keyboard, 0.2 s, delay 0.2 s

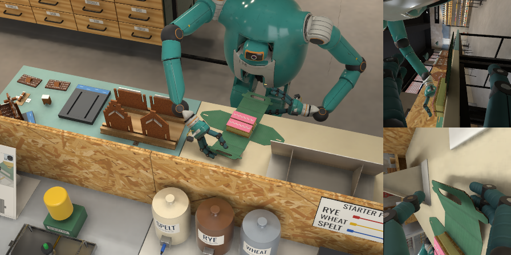R 63 1550 1215, 66 54 -53, -54 83 17, 70, tips 0 -44 146, 12 42 147, -12 43 147. L 317 1602 1533, -96 -12 24, -12 99 4, 126, tips 0 76 146, 12 -74 146, -12 -74 146. Base. Camera 2454, -2 76 65, 100 3 0

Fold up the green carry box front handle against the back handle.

R> d1 L> x1
